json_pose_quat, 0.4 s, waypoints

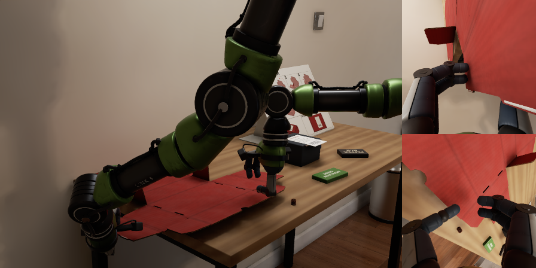R 379 -57 69, 51 -19 -84, 75 -39 54, 28, tips 0 -24 129, 12 22 131, -12 22 131. L 557 259 3, 65 -67 -37, -28 24 -93, 0, tips 0 8 128, 12 -8 130, -12 -9 130. Base. Camera -264 811 501, 67 -69 -27, -72 -70 1
{"right": {"position": [0.379, -0.057, 0.069], "rotation": [0.222, 0.816, 0.505, 0.174], "gripper": 0.028, "thumb": [0.000, -0.024, 0.129], "index": [0.012, 0.022, 0.131], "middle": [-0.012, 0.022, 0.131]}, "left": {"position": [0.557, 0.259, 0.003], "rotation": [0.202, -0.326, 0.760, -0.524], "gripper": 0.000, "thumb": [0.000, 0.008, 0.128], "index": [0.012, -0.008, 0.130], "middle": [-0.012, -0.009, 0.130]}, "base": [0.000, 0.000, 0.000]}

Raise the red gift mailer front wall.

{"right": {"position": [0.362, -0.056, 0.021], "rotation": [0.251, 0.754, 0.576, 0.192], "thumb": [0.000, -0.023, 0.129], "index": [0.012, 0.021, 0.130]}, "left": {"position": [0.557, 0.259, 0.002], "rotation": [0.201, -0.327, 0.762, -0.521], "thumb": [0.000, -0.009, 0.115], "index": [0.012, 0.006, 0.121], "middle": [-0.012, 0.007, 0.121]}}
